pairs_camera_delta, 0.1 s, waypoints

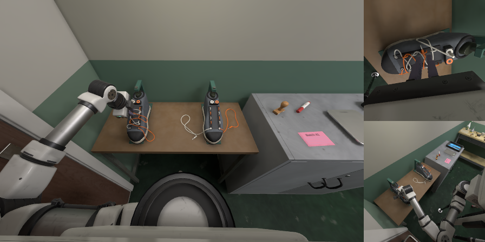R -263 -49 632, 2 24 97, 0 -97 24, 15. Base. Camera 601, 0 -63 -77

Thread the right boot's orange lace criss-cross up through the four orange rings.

position x=-2 y=-1 z=-2 rotation rx=+0.2 ry=+0.6 rz=+0.4 | base forward=+0 left=+0 turn_left=+0.0
